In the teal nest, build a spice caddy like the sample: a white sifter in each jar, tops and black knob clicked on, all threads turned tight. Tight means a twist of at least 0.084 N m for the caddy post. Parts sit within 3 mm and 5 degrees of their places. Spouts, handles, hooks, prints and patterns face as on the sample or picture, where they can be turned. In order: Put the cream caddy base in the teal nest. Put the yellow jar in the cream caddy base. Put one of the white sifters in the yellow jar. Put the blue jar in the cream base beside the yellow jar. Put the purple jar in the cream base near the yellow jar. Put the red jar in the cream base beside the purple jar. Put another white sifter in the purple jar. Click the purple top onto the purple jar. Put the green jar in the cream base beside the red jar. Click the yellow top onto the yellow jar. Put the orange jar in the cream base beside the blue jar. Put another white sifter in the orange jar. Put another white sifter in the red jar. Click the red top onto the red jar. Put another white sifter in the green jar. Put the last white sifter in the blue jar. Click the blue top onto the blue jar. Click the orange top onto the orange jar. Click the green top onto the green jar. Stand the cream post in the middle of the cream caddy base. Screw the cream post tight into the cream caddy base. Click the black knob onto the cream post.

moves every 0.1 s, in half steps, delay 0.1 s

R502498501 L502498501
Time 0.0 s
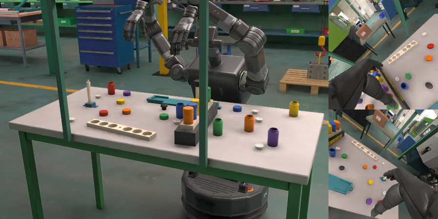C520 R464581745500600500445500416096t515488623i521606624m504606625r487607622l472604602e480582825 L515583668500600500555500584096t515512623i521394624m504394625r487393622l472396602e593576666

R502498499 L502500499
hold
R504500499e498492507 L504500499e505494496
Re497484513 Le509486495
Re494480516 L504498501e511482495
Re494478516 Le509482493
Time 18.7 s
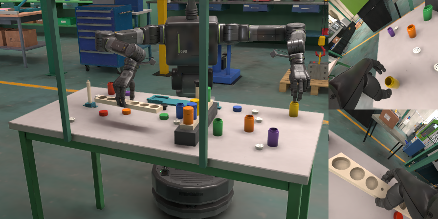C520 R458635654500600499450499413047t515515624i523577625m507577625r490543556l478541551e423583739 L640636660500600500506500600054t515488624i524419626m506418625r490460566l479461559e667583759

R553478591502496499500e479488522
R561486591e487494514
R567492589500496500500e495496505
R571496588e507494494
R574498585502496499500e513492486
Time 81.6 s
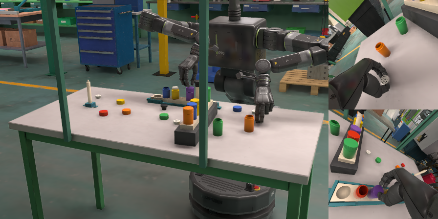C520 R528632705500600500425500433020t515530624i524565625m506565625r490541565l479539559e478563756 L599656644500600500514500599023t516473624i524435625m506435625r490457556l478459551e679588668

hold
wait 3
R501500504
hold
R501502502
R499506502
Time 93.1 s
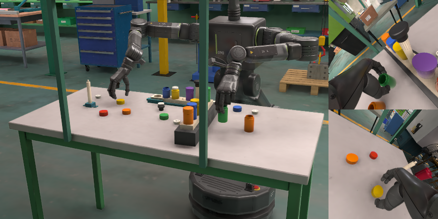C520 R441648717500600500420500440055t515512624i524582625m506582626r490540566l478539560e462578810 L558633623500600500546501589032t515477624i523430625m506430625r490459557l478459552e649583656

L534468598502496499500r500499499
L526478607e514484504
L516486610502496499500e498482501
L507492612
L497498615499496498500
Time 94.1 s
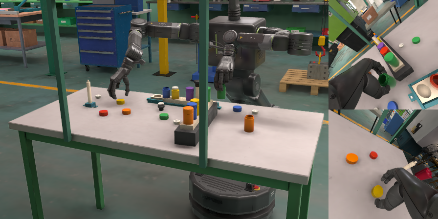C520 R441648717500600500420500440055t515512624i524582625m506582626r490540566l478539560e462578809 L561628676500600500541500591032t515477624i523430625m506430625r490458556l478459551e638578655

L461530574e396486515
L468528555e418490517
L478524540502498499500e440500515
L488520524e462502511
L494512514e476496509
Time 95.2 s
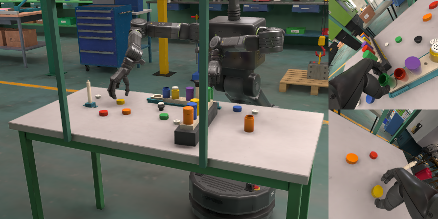C520 R441648717500600500420500440055t515512624i524582625m506582626r490540566l478539560e462578809 L550637695500600500539500592032t515477624i523430625m506430625r490458556l478459551e611576659

R499522502 L500504500
R501530502t500505500i500495500m500494500 L500506500
R500528500t500504500i500495500m500494500 L502508499
R502522501t500504500i500495500m500494500 L502508499
R502510499t500504500i500496500m500494500 L502510501
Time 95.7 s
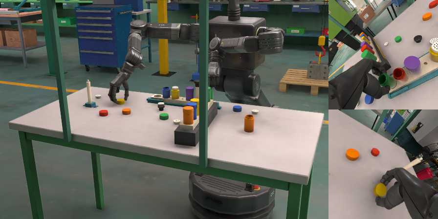C520 R440655718500600500420500440041t515518624i524574625m506573626r490540566l478539560e461580808 L550639695500600500539499592032t515477624i523430625m506430625r490458556l478459551e611577659

Rt500504500i500496500m500494500 L502512501
Rt500504500i500496500m500494500 L504514501
Rt500499500i500496500m500500499 L504516501498500501500
Rt500502499i499500500m500498499 L504516499
R502498501t500510498i499498499m500495498r500500499l500500499
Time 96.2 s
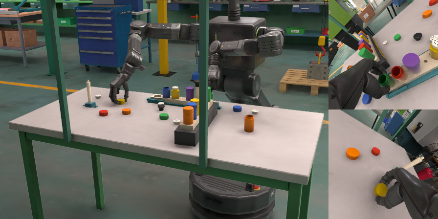C520 R440656718500600500420500440036t515519625i524569625m506569626r490540566l478539560e461581808 L550643695500600500539500592032t515477624i523430625m506430625r490458556l478459551e610579659

Rt501518497i499495499m500492498r500500497l501500497 L502502499
Rt501521496i499492498m500490497
Ri499491498r500500497l501501497
Ri499490498m500488496r500500497l501501497
R502496499 L502500501t500491498i500505499m500504499
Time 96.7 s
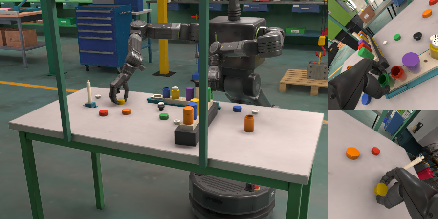C520 R440656718500600500420500440032t515522624i523570625m506568626r490540562l479539556e461581808 L550643695500600499539501592032t515477624i523430625m506430625r490458556l478459551e610580659

R504490499r500500497l500500498 L502498501t500499500i500500501m500501500
R508484500 Lt500501500i500499500m500499500
R513480501i499492498m499489496r500501497l500500498 Lt500501500i500498500m500498500
R516476499 L504496501t500502500i500498500m500498500
R522470498 Lt500502500i500497500m500497500
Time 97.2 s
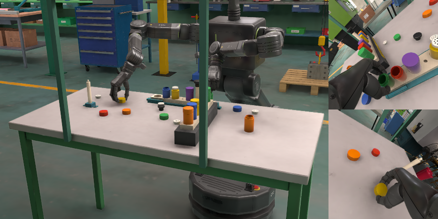C520 R442653718500600500420500440032t515521625i523569625m506568626r490541558l479540553e461581809 L550643695500600500539500592036t515479624i524428625m506428625r490458556l478459551e610580659

R530464498r500501499l500501499 L502490499t500508500i500492500m500492500r500500503l500500502
R537462498 L502484499i500492500m500492500r500501504l500501503
R545462498 L503474497r500502507l501502506
R555462497r499501499l500501499 L506462492500502500500l500501503e516474498
R563462495e501480489 L511448480500506500500i500499500r500500504l500500502e538460493
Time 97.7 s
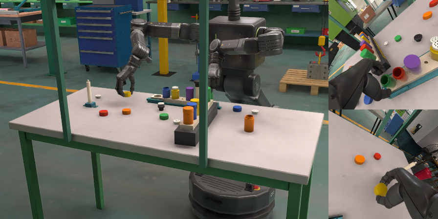C520 R450645717500600500420500440032t515521625i523569625m506568626r490542557l478541552e462578809 L550639694500600499539500592053t515487624i524420626m506419625r490460562l478460555e610578659

R567464495 L518438468501508502500r500500502l500500502
R571466494 L524434452500510500500r500500502
R573470494 L530434437500514500500
R574474496 L536442423500518500500r500500501l501500502
R576474495502500499500 L543454409500522500500
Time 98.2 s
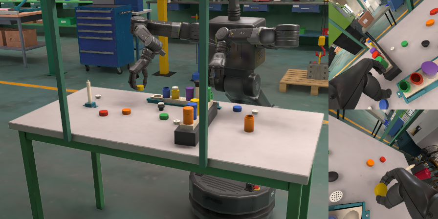C520 R466637716500600499420499440032t515521625i523569625m506568626r490543556l478542551e462574806 L554626685500600500546500589054t515487624i524419626m506419625r490460565l478460558e627569657

R576474495e502478462 L545466402500524500500
R575476493e503476458 L546478400500524500500
R576480495e507478452 L548486397500524500500l500501500
R574482496e509478450 L548496397500524500500
R574486496t501519495i499491498m500491497r500501500e508480448 L546506398498526501500
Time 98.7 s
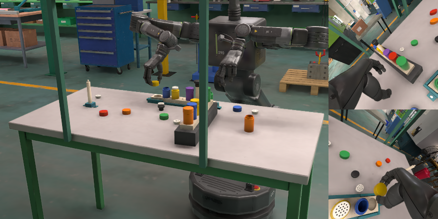C520 R484632715500600500420500440032t515522625i523569625m506567625r490543556l478542551e463569796 L566618660500600501563499578054t515487624i524419626m506419625r490460566l479461559e658573660

R569490495e511482445 L545516402498524501500
R565494496 L544526405498524501500
R558498498 L543536409498522501500
R549502498 L537544419498520501500
R541506499 L532550429500518500500
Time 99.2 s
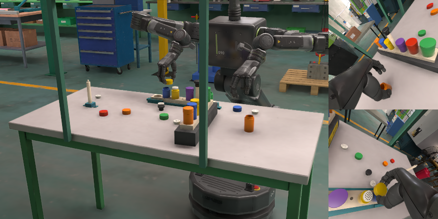C520 R503630714500600500420500440032t515522624i524569625m506567625r490543556l478542551e466565783 L578624633500600500579500562054t515487624i524419626m506419625r490460566l479461559e674580665

R532506501 L525550443500514500500e509512504
R523506502 L520544459498510501500
R517504501 L513532473498508501500
R511502501 L506520486
R507504502e504494491 L503510495
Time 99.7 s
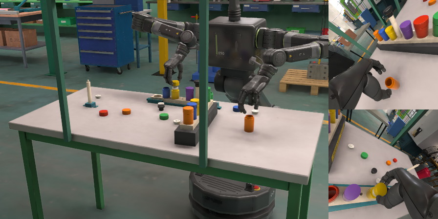C520 R510632713500600500420500440032t515522624i524569625m506567625r490543556l478542551e468565775 L584636620500600500585500553054t515487624i524419626m506419625r490460566l479461559e675583666

L500502500
hold
hold
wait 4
R497498505 L497496505
hold
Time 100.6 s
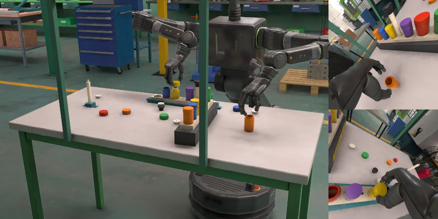C520 R510632713500600500420500440032t515522624i524569625m506567625r490543556l478542551e469565774 L584637620500600500585500553054t515487624i524419626m506419625r490460566l479461559e675584666

hold
hold
R499500502t501521494i499490497 L501512502t500497500i500503500m500503500
R497502503t501523494i499489497m500490497 L501528502t500495500i500505500m500505500
R497504505 L501540502t500495500i500505500
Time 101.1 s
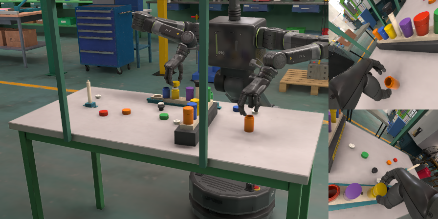C520 R510632713500600500420500440032t515522624i524569625m506567625r490543556l478542551e468565774 L584639620500600500585500553051t515486624i524421626m506421625r490460566l479461559e675584666

R497506505m500489496 L501536502t500496500i500506500m500505500
R499508504t502523494 L501526502t500496500i500506500m500505500
R499510502 L501512502t500496500i500506500m500505500
R501512502 Lt500496500i500506500m500505500
R501514502 Lt500496500i500506500m500505500
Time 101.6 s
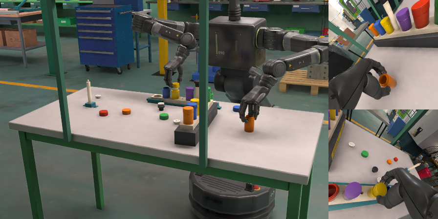C520 R509635714500600500420500440031t514522624i524569625m507567626r490543556l478542551e468566775 L584646620500600500585500553036t515480624i524429626m506429625r490460566l479461559e675586665

R501516502 L499498502499500498500t500501500i500501500m500505500
R499518502 Lm500505500
R499518502 Lt501490499i499506499m500503499
R499516502 Lt502480496i499511497m500505497r500500497l500499498
R499516504500500500500 Lt501484497i499508498m500503498l501500497
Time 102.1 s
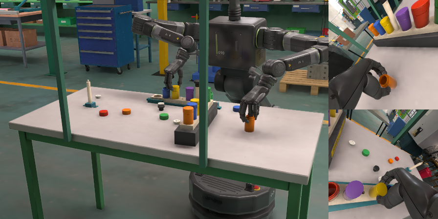C520 R509638713500600500420500440031t514522624i524569625m506567625r490543556l478542551e468569773 L584646620500600500585500553033t515480625i524432626m506433625r490460566l479461559e674586665

R499514504 Lt501484497i499509498m500505498r500500497l501499497
Rt504524494m499490497 Lt502483496i498510497m500506498r500500497l501499498
Lm500507498r500500497l500500498
Lt502482496i498511497r500500497l500500498
Lr500500497l500500498
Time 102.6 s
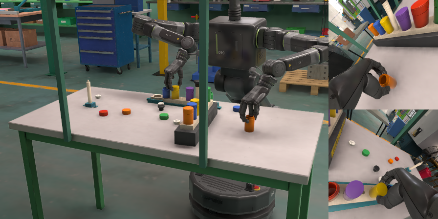C520 R509639713499600499420499440031t514522624i524569625m506567625r490543556l478542551e468569773 L584646620500600500585500553032t514478624i524432626m506433625r490460561l479460555e674586665

hold
L498498501r500499498l500499498
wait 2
R499504504t502512498i499494499m500495499 L496492501t502483496r499499499l500499499
R499498504t499500500i500499500m500499500 L494482502
R499498504t500499500i500501500m500501500 L489466505t502484497i499510498m500506498r499499499l500499499
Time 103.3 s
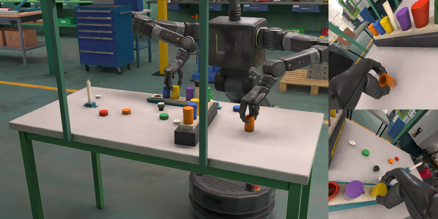C520 R509638713499600499420499440032t515522624i524569625m506567625r490543556l478542551e468569773 L584646620500600500585500553032t514478624i524432626m506433625r490459557l478459552e674586665

R499498504t500499500i500502500m500502500 L484450511
R501496504t500499500i500502500m500502500 L475432515
R501494504t500498500i500503500m500503500 L468418519498502501500
R501490502t500493500i500508500m500510500r500498503l500499503 L458408522e474468489
R499486502t500494500m500510500r500499503 L451404526t502485497m500505498r500499499e463460486
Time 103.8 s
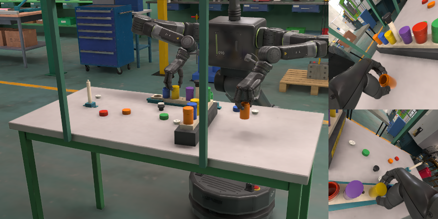C520 R510638714500600500420500440038t514519624i524572625m506570625r490543556l478542551e468569774 L579632622500600500585500552032t515479625i524432626m506433625r490458556l478458551e672583664

R495480504i500505500r500498506l501498506 L446400530
R493476504t501499500r500499504 L444400530
R488474508r500500504l500500503 L442400531500502500500
R482472509r500500502l500500502e496482528 L442402531e464476491
R474468510i499501500r500500502 L443402533t502484496m500506498
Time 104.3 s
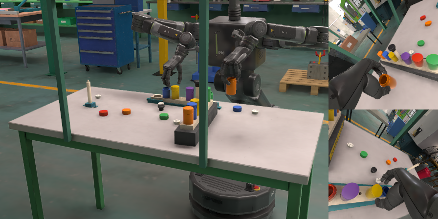C520 R508633714500600500420500440052t515513625i524579625m506580625r490541563l478540557e467567776 L564606629500600499586500551032t515479625i524432626m506433625r490457556l478458551e661573660

R466468512500502500500m501501500r500500502 L441406533e437440499
R455474517i500501500r500500502l501500501 L439410536t502483496
R443480520r500499501 L439418540500502500500i498511497
R435486520r500499501 L437432549
R431492522500502500500 L433446558t502482496m500507498
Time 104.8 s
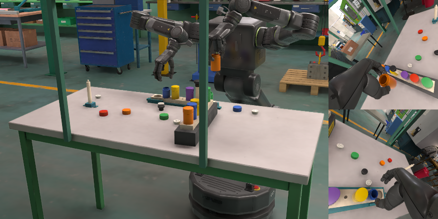C520 R496626718500600500419500441053t515513625i524580625m507581625r490541566l479539559e465565789 L548583638500600500586500551031t515478624i524432626m506433625r490457556l478458551e645561660

R428496525e494516573 L432464567500502500500e435462512
R426500525498502501500e497518571 L429478574t502481496
R424504526498502501500e501518568 L427490581i498512497
R424506526500502500500e501522564 L426496585500502500500
R424508524 L425498586
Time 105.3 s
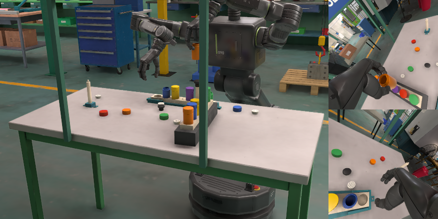C520 R477627723500600500419500442053t515513625i524580625m507581625r490540566l479539559e463569808 L530577656500600500587500550031t515478624i524432626m506433625r490457556l478458551e629552663

R424510524500502500500 L425500586501502502500
R425510523 L426502585501502502500
R426510525501504502500 L433506586
R426510525 L437514584500502500500e429486537
R425512523 L442522583
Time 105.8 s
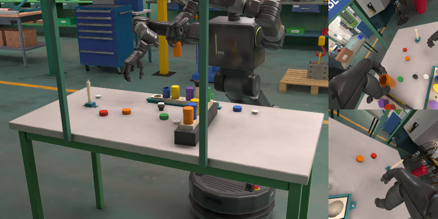C520 R457630729500600500417500444053t515513625i524580625m507581625r490540566l479539559e464575820 L510578677500600500588500548031t515478624i524432626m506433625r490457556l478458551e609548669

R425512523498502501500 L450536581501502502500
R425512523 L456548579501502502500
R427514523e503506518 L464562579
R427516523501502502500e503502512 L468568580500502500500
R429518522 L474574578
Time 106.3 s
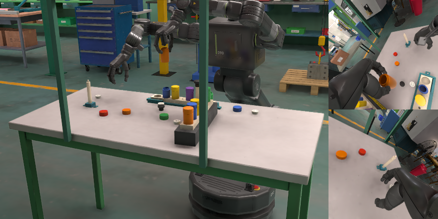C520 R439634734501600500417500445053t515513625i524580625m507581625r490540566l479539559e465579827 L498588696500600500588500547031t515478624i524432626m506433625r490457556l478458551e594548676

R429520522 L476578575501502502500
R431524522500502500500 L477580573e444542524
R435524520500504500500 L478582569500502500500e444552524
R441526519e498506494 L480586560e445572520
R449528517e498504492 L484590548e454576515
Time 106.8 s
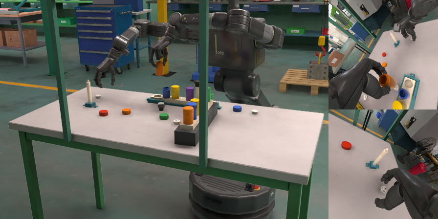C520 R419640740501600500416501446053t515513625i524580625m507581625r490540566l479539559e465580827 L490611716501600500589499545031t515478624i524432626m506433625r490457556l478458551e580557682

R460524513e498502492 L489588536e463582510
R468520511499502502500e497502490 L495584526e474584505
R476516509 L500572515e480586504
R481514505 L500558508e490574501
R488512503 L503540503e494556502
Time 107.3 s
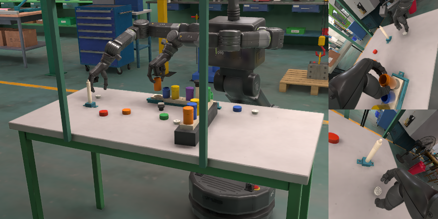C520 R409647743500600500415500447053t515513625i524580625m507581625r490540566l479539559e465581825 L488632724501600500589499545031t515478624i524432626m506433625r490457556l478458551e572577684

R493506504 L502522501e497536503
R499500502 L504508499
hold
hold
hold
hold
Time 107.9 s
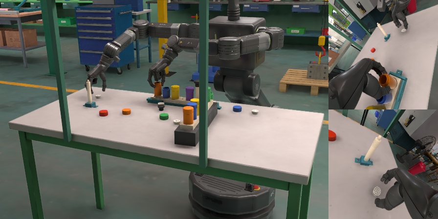C520 R407649743500600500415500447053t515513625i524580625m507581625r490540566l479539559e464581824 L488637724500600500589500545031t515478624i524432626m506433625r490457556l478458551e572586684

hold
R506496498 L506498500
hold
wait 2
R504508499t500502500i500498500m500498500 L500498500
R504520499t500505500i500495500m500495500 L498500499
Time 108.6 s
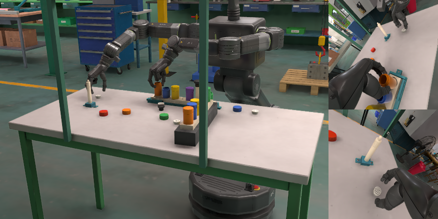C520 R408649743500600500415500447053t515513625i524580625m507581625r490540566l479539559e464581824 L488637724500600500589500545031t515478624i524432626m506433625r490457556l478458551e572586683

R502528501 L498502499
R502528501t500505500i500495500m500495500 L500504500
R502518501t500504500i500496500m500495500 L502506499
R504510501t500504500i500496500m500495500 L504508499
R502500499500500500500t500504500i500496500m500495500 L504512499
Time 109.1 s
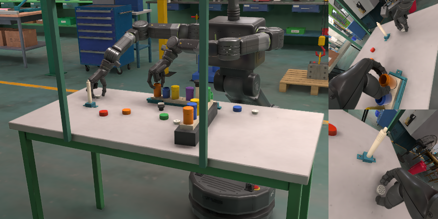C520 R408655743500600500415500447038t515520625i524573625m507573625r490540566l479539559e464583823 L487639723501600500589500545031t515478624i524432626m506433625r490457556l478458551e572587684

Rt500505500i500496500m500495500 L504514501
Rt500505500i500496500m500495500 L504516499
Rt500505500i500496500m500495500 L504520499e499526502
Rt499505500i500496500m500495500 L505520496
Rt499500500i500496501m500500499
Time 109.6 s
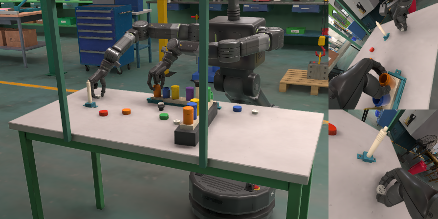C520 R408655743500600500415500447027t516525625i524567625m507566626r490540566l479539559e464583823 L487641724500600500589500545031t516477624i524431626m506433625r490457556l478458551e572589684

Rt500503499i499500500m500498499 L509512495498500499500t499483496
R504498501t501510497i499498499m499495498r500500499 Lt500485496i499512497m500506498
Rt502518496i499495498m499492498r500500497l500500497 L502498501t500483496
Rt502520494i499491497m499490496 L502496501t500491499i499506499m500503499
Rr500500497l501500497 L502494499t501500500i499500500m500501500
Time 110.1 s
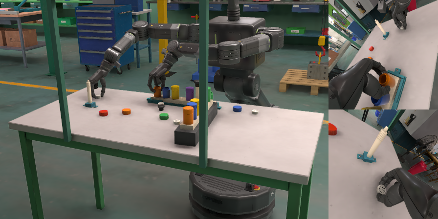C520 R408656743500600500415500447024t516527624i523566625m506566625r490540564l479539558e464583823 L487643723500600500589500545031t514478624i525431626m506433625r490457556l478458551e572591684

Rm500489496r500500497l501501498 Lt501501500i499499500m500499500
Rt500518495l501501498 Lt501501500i500498500m500498500
Rt500513497i499494499m500493498r500500497l500500498 L504494501t500501500i500498500m500497500
Rl500500498 Lt500502500i500497500m500497500
Rr500501497l500500498 L502490501t500507500i500491500m500491500r500501504l501502502
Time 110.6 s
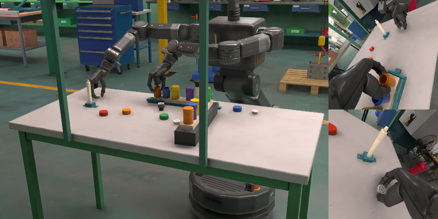C520 R408656743500600500415500447024t516527624i523566625m506566625r490540560l479540554e464583823 L488642723500600499589500545037t515481625i524428626m506430626r490457556l478458551e572591684

Rl500501498 L502486499t500506500m500491500r500501503l500501503
R504494499 L502474499r500502506l501502506
R506488498r500501498l500501499 L503462497t500501500r500501504l500501504
R512478499 L506450492501498502500
R520468496 L508442483501496502500r500500502l500500502
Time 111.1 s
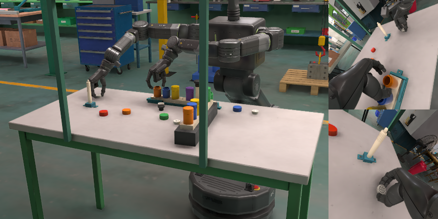C520 R408654742500600500415500447024t516527624i523566625m506566625r490541557l478541552e464583823 L487637723500600500589500545052t515487625i524420626m506420626r490459562l478460556e572588683

R531460493500502500500t499513496r499502499 L512444470500494500500r500500502
R547454489500504500500 L516450454500492500500r500500502
R562450484500504500500 L519464434500488500500r500500502l501500501e526478474
R578450480502504499500 L523480421500484500500e534486467
R588454479502506499500t501515496i499493498m500491497 L529494411500482500500l500500501e540496464
